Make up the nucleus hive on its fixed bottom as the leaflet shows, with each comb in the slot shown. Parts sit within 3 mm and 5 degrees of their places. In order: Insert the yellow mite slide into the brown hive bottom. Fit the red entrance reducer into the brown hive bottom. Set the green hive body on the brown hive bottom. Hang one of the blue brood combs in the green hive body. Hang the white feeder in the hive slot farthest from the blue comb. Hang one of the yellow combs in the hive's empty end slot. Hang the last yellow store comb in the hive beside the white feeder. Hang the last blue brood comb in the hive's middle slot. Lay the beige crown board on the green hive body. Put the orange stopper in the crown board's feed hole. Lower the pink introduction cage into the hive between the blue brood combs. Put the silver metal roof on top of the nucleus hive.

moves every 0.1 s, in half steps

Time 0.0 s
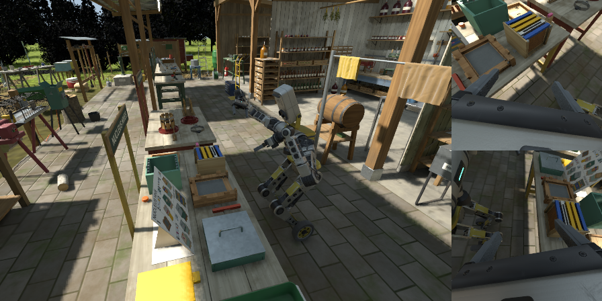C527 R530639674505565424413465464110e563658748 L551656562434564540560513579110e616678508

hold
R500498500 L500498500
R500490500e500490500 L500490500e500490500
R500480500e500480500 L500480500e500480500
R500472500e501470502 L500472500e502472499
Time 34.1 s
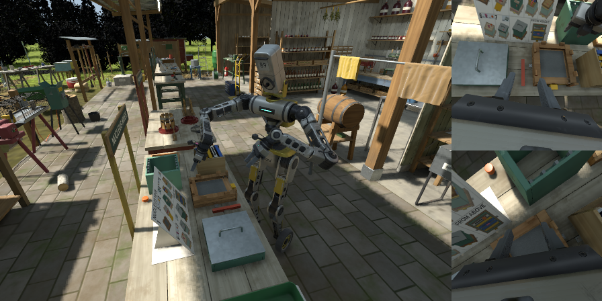C527 R447678542456590504511501599058e466616610 L524651500434575493493503600047e625639491

L470600497501490495500
L470598497502490496500
L470598497502492496500
L470600497502492496500
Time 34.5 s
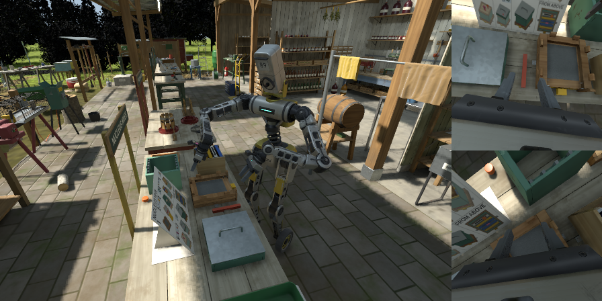C527 R447678542456590504511501599058e466616610 L517673499437577490487502599047e621648497

L470600497504492495500
L470600497504490495500
L472598496501490495500
L475596496501492495500
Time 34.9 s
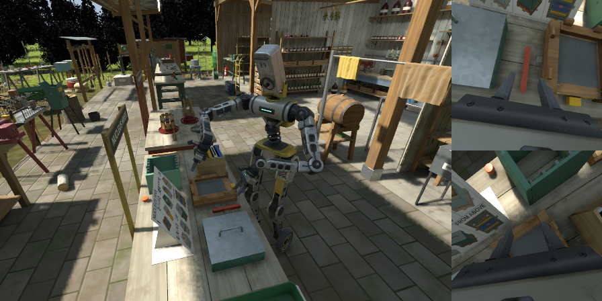C527 R447678542456590504511501599058e466616610 L510695498441580487480501598047e615656503

L475590496502492496500
L480570498502492496500
L488548500501494497500
L495524499
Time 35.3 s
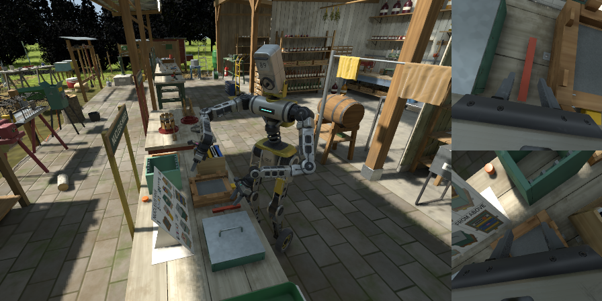C527 R447678542456590504511501599058e466616610 L506711498444582486475500597047e609660509

hold
hold
hold
hold
L497516499
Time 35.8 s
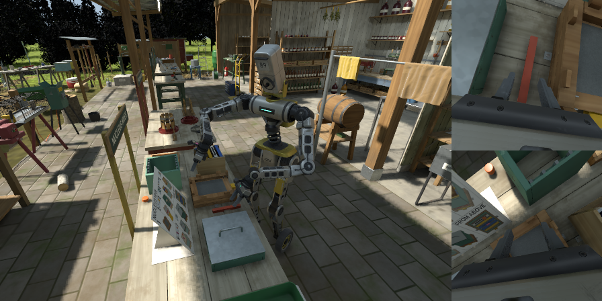C527 R447678542456590504511501599058e466616610 L506712498444582485475500597047e608660509

L492532498
L490538499
L492530498
L497518499
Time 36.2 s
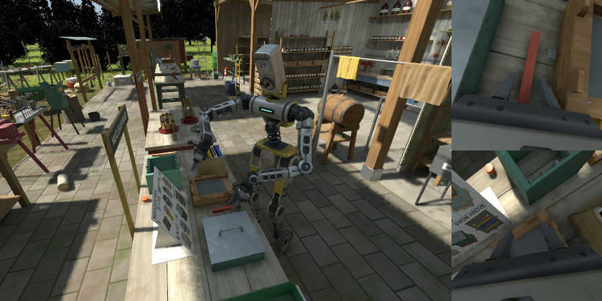C527 R447678542456590504511501599058e466616610 L504719497444582485475500597047e606661511

L498506501
hold
hold
L500500500500500500460
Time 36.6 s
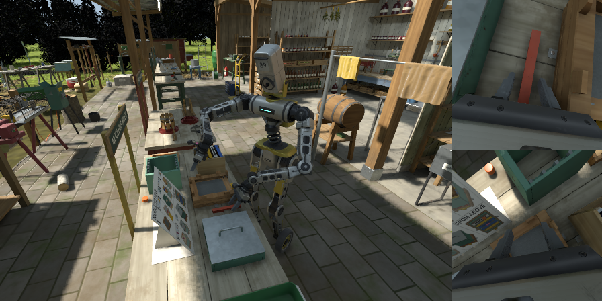C527 R447678542456590504511501599058e466616610 L504720498444582485475500597047e605662511

L500500500500500500460
L500500500500500500460
L500500500500500500481
L500498500
L500486500
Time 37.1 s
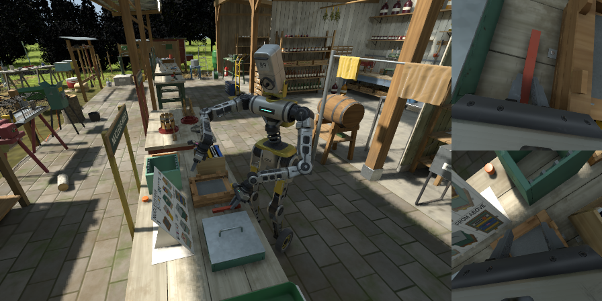C527 R447678542456590504511501599058e466616610 L504720498444582485475500597019e605662511

L500472500
L500458500
L500452500
L499458498
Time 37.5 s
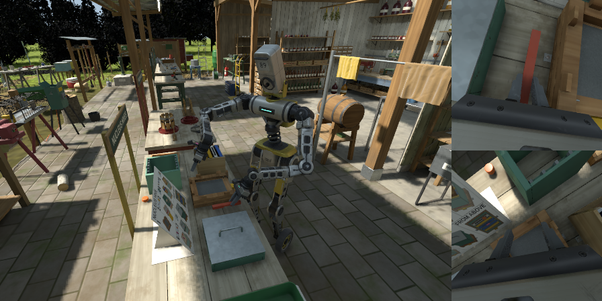C527 R447678542456590504511501599058e466616610 L504712498444582485475500597019e606660509

L499468498
L500482500
hold
hold
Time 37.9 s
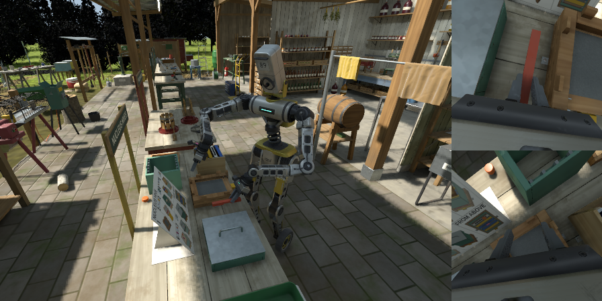C527 R447678542456590504511501599058e466616610 L504707498444582485475500597019e607659508

hold
L499482503500508500500
L500460507500518500500
L500444512502528499500
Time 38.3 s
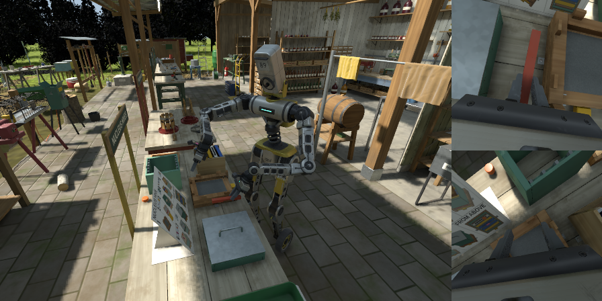C527 R447678542456590504511501599058e466616610 L504702499443582491484500599019e607658506

L499438519502534499500
L501440525500536500500
L500448532500536500500
L500456539500536500500
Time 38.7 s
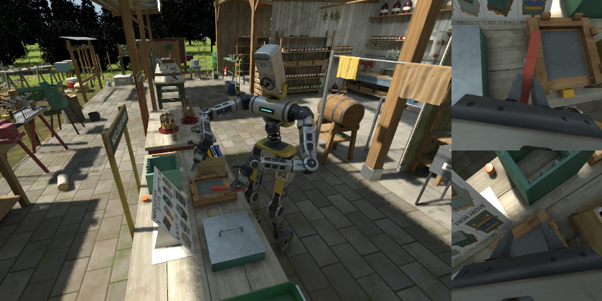C527 R447678542456590504511501599058e466616610 L504689505443582506511500599019e607651499

L499460542500536500500
L500468544500536500500
L500474548500536500500
L500482551500536500500
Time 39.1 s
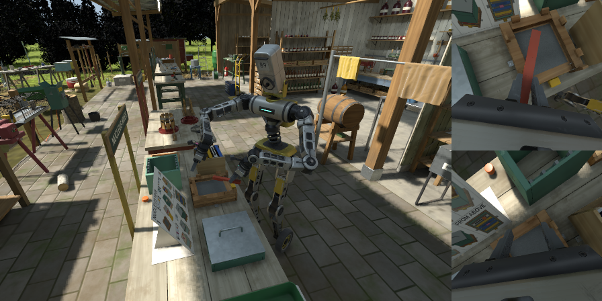C527 R447678542456590504511501599058e466616610 L504683515447582521537500593019e605648497

L499488549500536500500
L499494549502536499500
L498498548502536499500
L498506545500536500500
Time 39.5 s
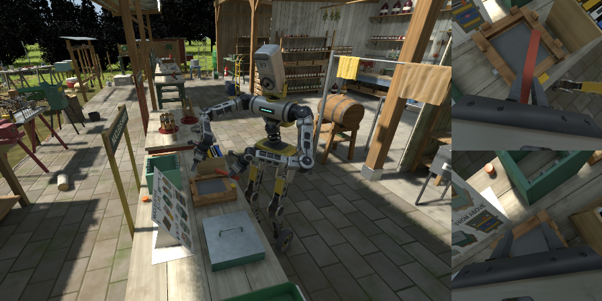C527 R447678542456590504511501599058e466616610 L504682526455582535561499579019e600647497

L499510542501536502500
L499516538501536502500
L499520533500536500500
L498524529500536500500
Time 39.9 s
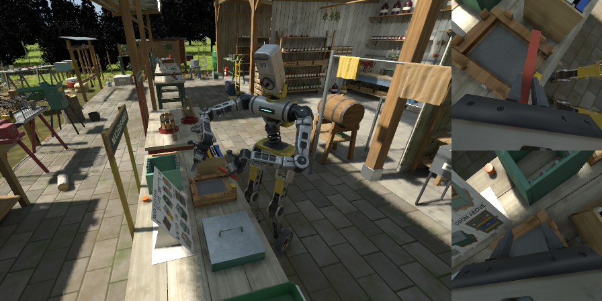C527 R447678542456590504511501599058e466616610 L503685534466582547581500559019e594647498

L498528524500536500500
L497534518500536500500
L498538513500536500500
L497540506500532500500
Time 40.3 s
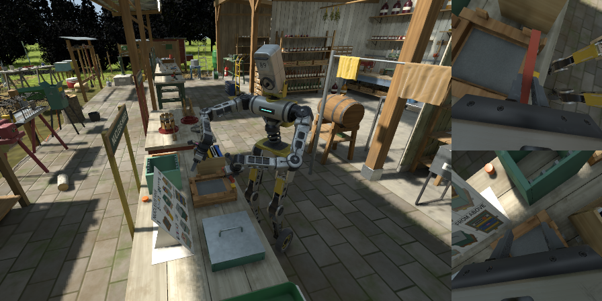C527 R447678542456590504511501599058e466616610 L503693537480581554594500535019e587647502

L496542500498526501500
L497544499498516501500
L499540498500508500500
L502526499
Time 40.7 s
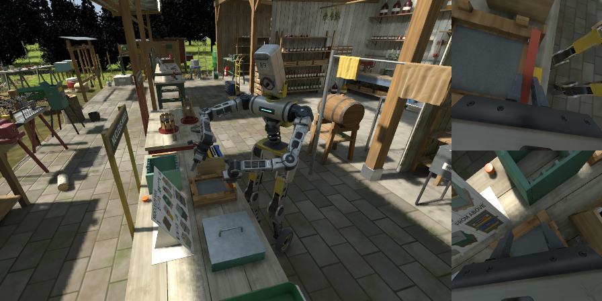C527 R447678542456590504511501599058e466616610 L503702537486582556597500525019e582648505

hold
L500500500
hold
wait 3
L499508503
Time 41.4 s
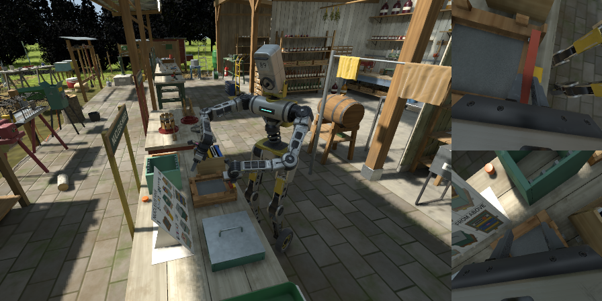C527 R447678542456590504511501599058e466616610 L503702537486582556597500525019e582648505

L499518503
L499524503
L500526500
L500526500
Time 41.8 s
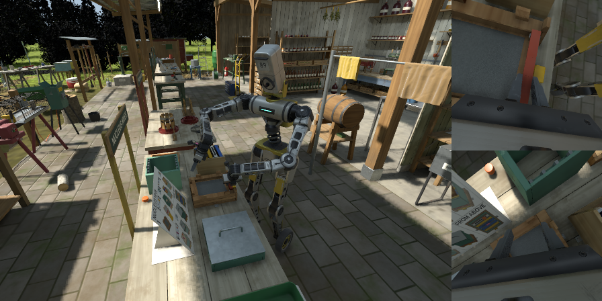C527 R447678542456590504511501599058e466616610 L502708538486582556597500525019e581650507

L500522500
L500512500
hold
hold
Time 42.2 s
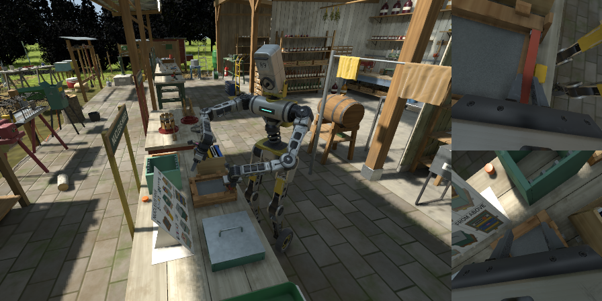C527 R447678542456590504511501599058e466616610 L502710538486581556597500525019e581650508

R498480497500490500500
R497454495499480503500
R498432492498472504500
R498418489498466504500
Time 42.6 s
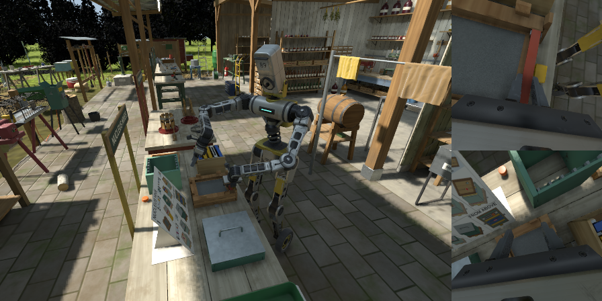C527 R446667540455589496495502600058e464612613 L502710538486581556597500525019e581650508

R500412488498464504500
R502412487498464504500
R504420486498464504500
R505430488499462503500
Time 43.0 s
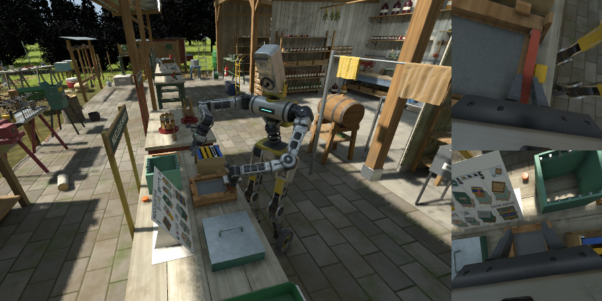C527 R447649538455587482467503594058e462604618 L502710538486581556597500525019e581650508

R505444488499462503500
R502458487498464504500
R502474487497466502500
R500488488498466504500
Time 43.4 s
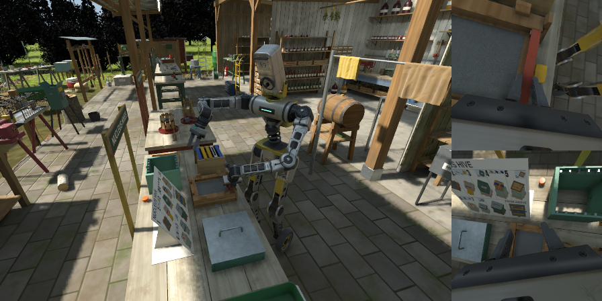C527 R448640535460586468443503582058e461600623 L502710538486581556597500525019e581650508

R499498491498474504500
R499502494498482501500
hold
R499502498500498500500
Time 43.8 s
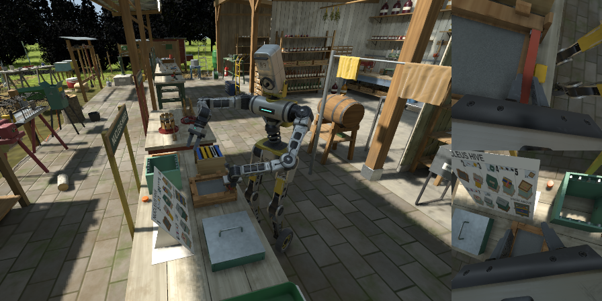C527 R447641534463585463434503575058e461601625 L502710538486582556597500525019e581650508

hold
hold
hold
hold
R501500502
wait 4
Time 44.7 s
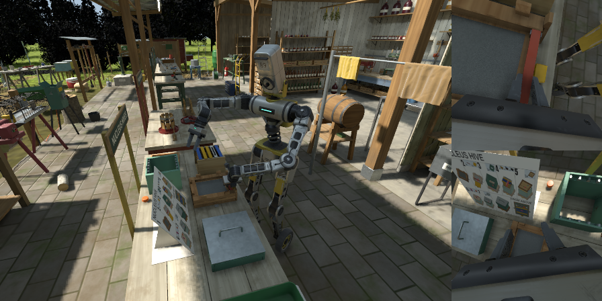C527 R448641534463585463434503575058e461601626 L502710537486582556597500525019e581650508

R502500499e501530497 Le500500500
Re503554494
Re506558487
Re509556488
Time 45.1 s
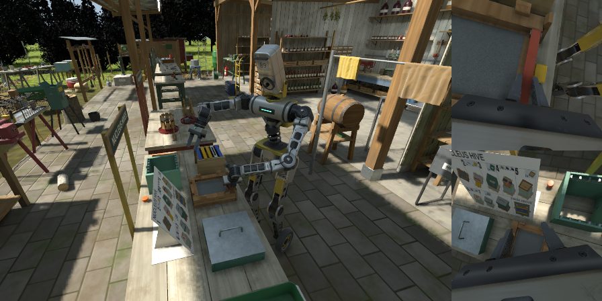C527 R448641534463585463434503575058e462610624 L503710537486582556597500525019e581650508

Re511554487
Re514556485
Re518558480
Re522556478
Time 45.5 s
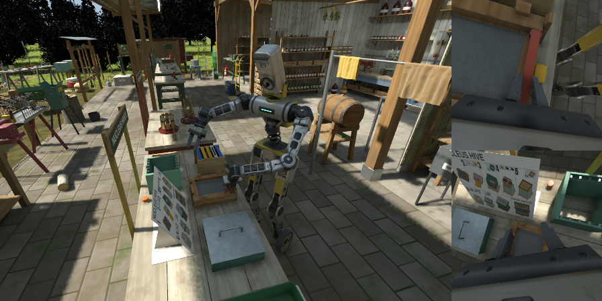C527 R448641534463585463434503575058e465622620 L502710537486582556597500525019e581650508

Re525554476
Re528552472
Re531550470
Re531544470
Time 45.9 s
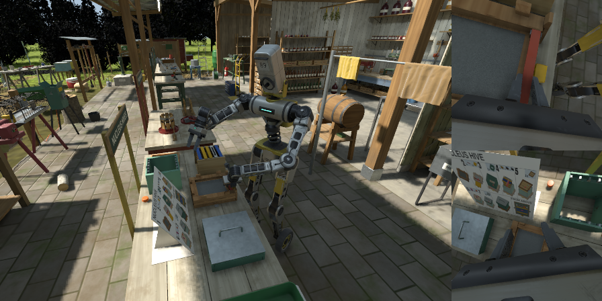C527 R448641534463585463434503575058e471633614 L502710537486582556597500525019e581650508

Re521528481
hold
hold
R497500502500500500488
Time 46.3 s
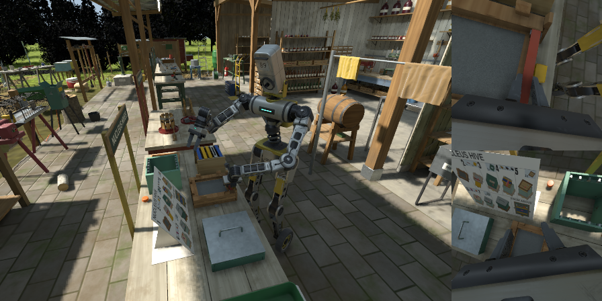C527 R448641534463585463434503575058e474637612 L502710537486582556597500525019e581650508

R479504519499508503500e487492526
R457508541499516503500e473480553 L501502502500500500513
R438514561498518504500e466472577
R428522572499518505500e471470589 L500498500
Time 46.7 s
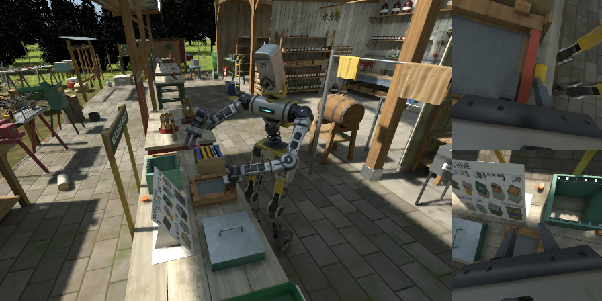C527 R439643542458584466441502581046e469633622 L503710538486582556597500525032e581651508

R425530574499518503500e484480583 L500476496
R425534574499516503500 L502456492
R427538573499514503500 L506444487
R427540573499514503500 L515438482
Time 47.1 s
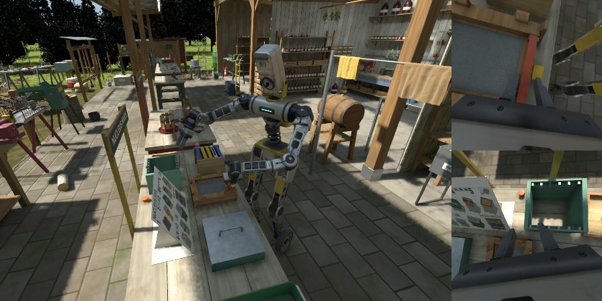C527 R423650558452583471451502587046e467631639 L503702536486582556597500525032e583648505

R427542573499514503500 L534438471
R427546570500512504500 L552444458
R428548567500512504500 L563456445e562488467
R428550567499512503500 L567470436
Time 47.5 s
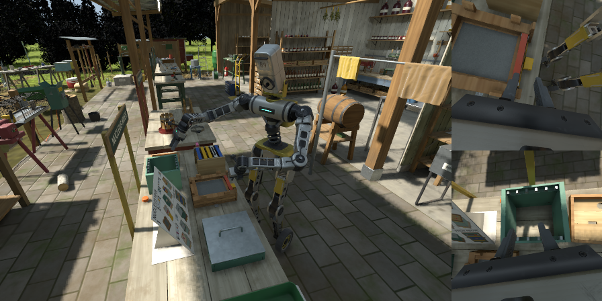C527 R407660574447582476460501592046e469631649 L513690527485582556597500525032e593644497

R430552566499512503500 L566482431
R431554564500514504500 L564488428
R433556560500512504500 L561496430
R437556555499512503500 L557504435
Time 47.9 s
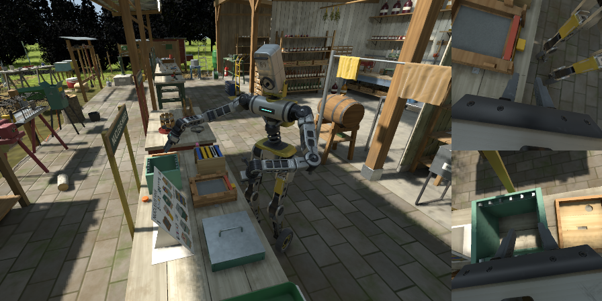C527 R392672588443580481469500595046e470632652 L528687511485582556597500525032e607641491

R451546543499510503500 L542508448
R468532528499506503500 L528506465
R485516514 L513504483
hold
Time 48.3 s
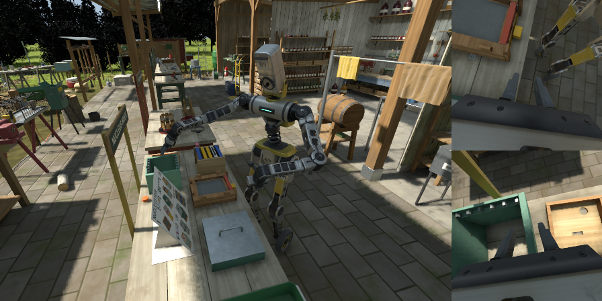C527 R384679595441579484473500596046e470634651 L534688503486581556597500525032e612639490

hold
L500500500
hold
hold
R496520498
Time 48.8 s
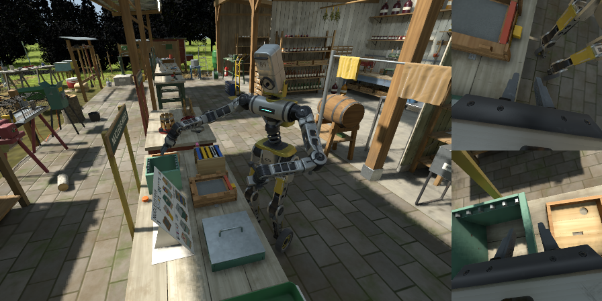C527 R384679595441579483473500596046e470634651 L534688503486581556597500525032e612639490

R494540497
R494550497
R493548500
R495546499
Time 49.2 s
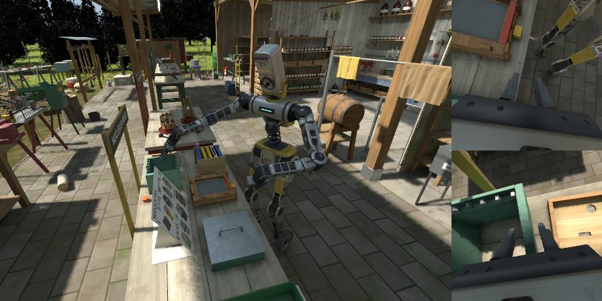C527 R382690594441579484473500596046e471637647 L534688503486582556597500525032e612639490

R495538499
R497522499
hold
R500500500
hold
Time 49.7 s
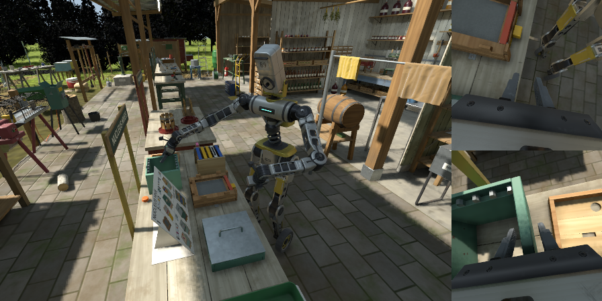C527 R382694594441579484473500596046e472638645 L534688503486582556597500525032e612639490

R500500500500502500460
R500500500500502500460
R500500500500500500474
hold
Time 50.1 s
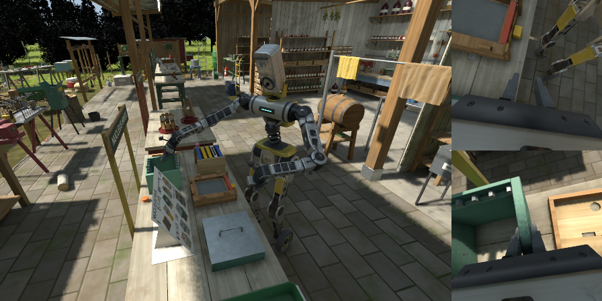C527 R381694594441579484474500597018e472638645 L534688503486582556597500525032e612639490

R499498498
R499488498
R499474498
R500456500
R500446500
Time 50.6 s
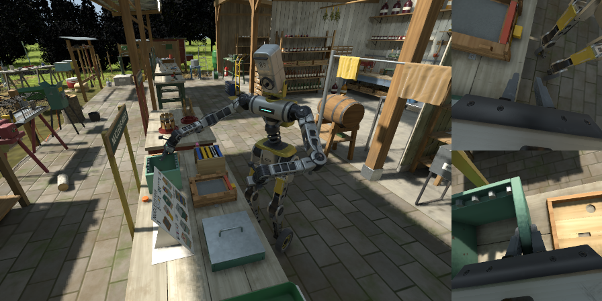C527 R381691595441580487474496596018e471637645 L534688503486581556597500525032e612639490

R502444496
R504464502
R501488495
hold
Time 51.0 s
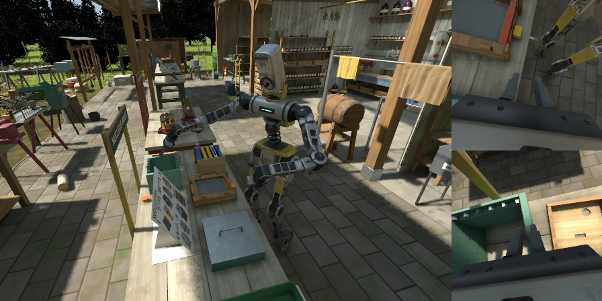C527 R381682594441579484474500597001e470634648 L534688503486582556597500525032e612639490

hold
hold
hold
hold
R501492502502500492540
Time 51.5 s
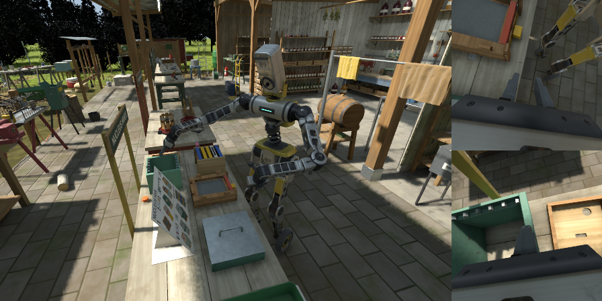C527 R382683594441579484474500597000e470635648 L534688503486582556597500525032e612639490

R501486506504498484540
R502494508505496481540
R502506508504498484513
hold
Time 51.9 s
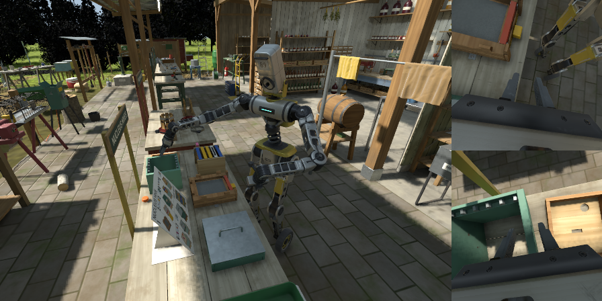C527 R382682596452586486473500596047e468632644 L534688503486582556597500525032e612639490

R501502502501500497500
hold
hold
hold
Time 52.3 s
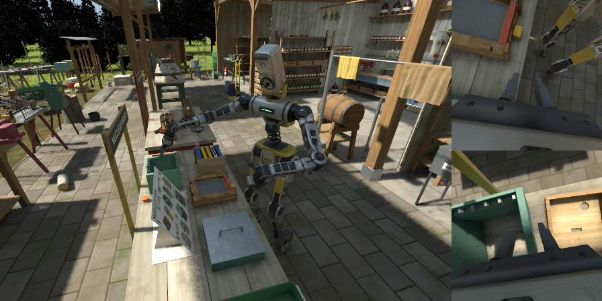C527 R382682596453587486472501596047e468632644 L534688503486582556597500525032e612639490

R497520499
R495542499501500502500
R494552497
R494550497
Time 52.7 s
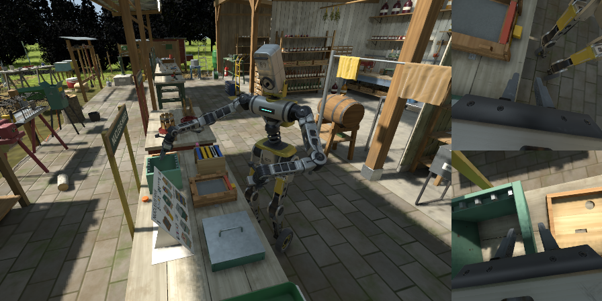C527 R381691595452587486472500596047e469634640 L534688503486582556597500525032e612639490

R495544499
R496536498
R497522499
hold
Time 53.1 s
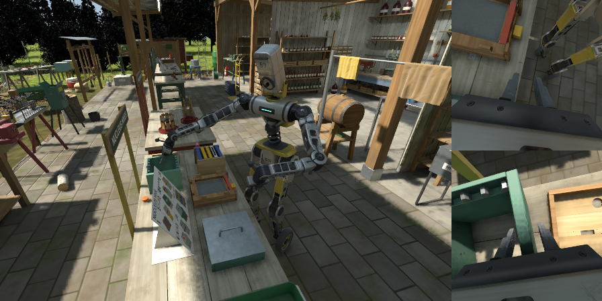C527 R380697595452587486473500596047e469635636 L534688503486582556597500525032e612639490

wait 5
R499498498
hold
hold
hold
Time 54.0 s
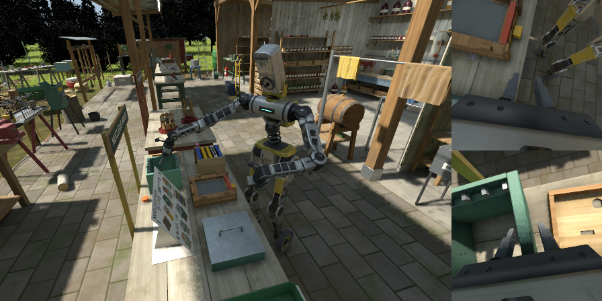C527 R380697595452587486473500596047e469635635 L534688503486582556597500525032e612639490

R500500500500500500460
R500500500500500500460
R500500500500500500465
hold
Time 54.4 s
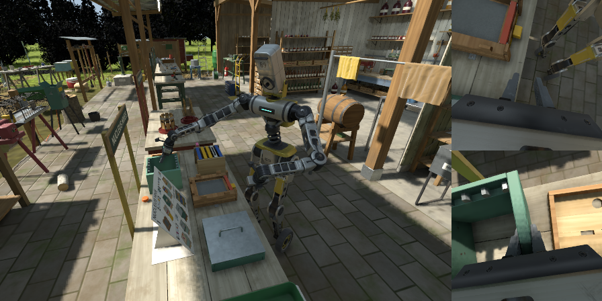C527 R380697595452587486472500596018e469635635 L534688503486582556597500525032e612639490

R500494500
R500482500
R500466500
R500450500
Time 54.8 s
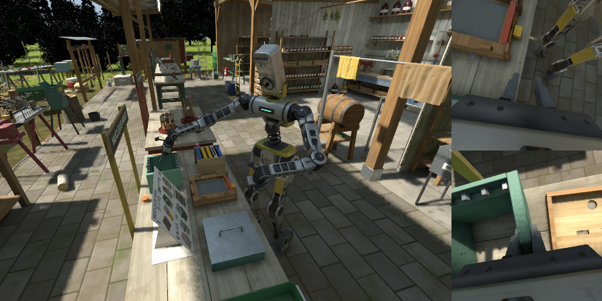C527 R380694596452587490472496596018e469634637 L534688503486581556597500525032e612639490

R500446496
R501450495
R502466499
hold
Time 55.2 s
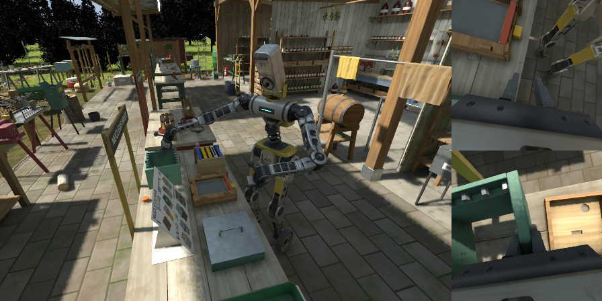C527 R380686595452587489472497596018e468632640 L534688503486582556597500525032e612639490

hold
hold
R498466497492494498500
R494436494491490496500
R494406490492488498500
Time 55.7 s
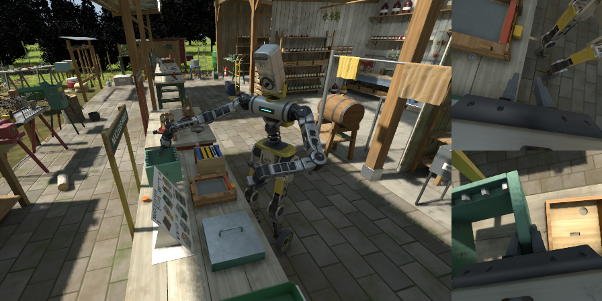C527 R379680595453587486468498595018e467629640 L534688503486582556597500525032e612639490

R498396485495484499500
R510390481495478499500
R526392478493476500500
R544400472492472498500
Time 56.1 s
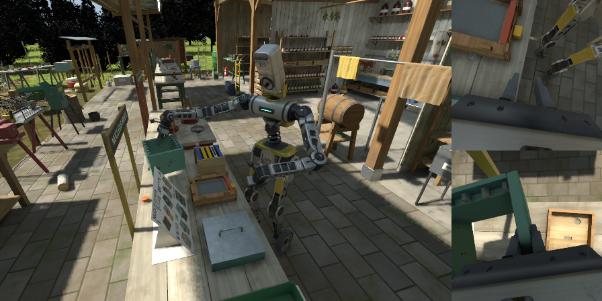C527 R381658591456587479453498588018e464622643 L534688503486581556597500525032e612639490

R558408469494470497500
R571420463494468497500
R583432459494468497500
R592448456494466497500e503506512
